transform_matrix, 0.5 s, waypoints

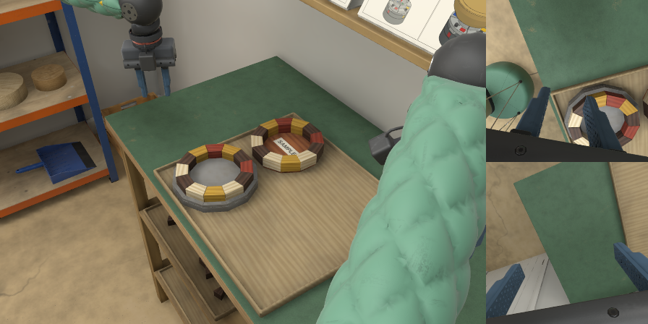R 835 -342 337, 0 0 -100, 0 100 0, 110. L 661 345 188, 0 0 -100, 92 -38 0, 42. Camera 451 -649 823, 29 70 -66, 91 -42 -4
right matrix: -1.000 0.000 -0.002 0.835 0.000 1.000 -0.001 -0.342 0.002 -0.001 -1.000 0.337; gripper: 0.110
left matrix: 0.384 0.923 0.000 0.661 0.923 -0.384 -0.002 0.345 -0.002 0.001 -1.000 0.188; gripper: 0.042

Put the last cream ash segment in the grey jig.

done
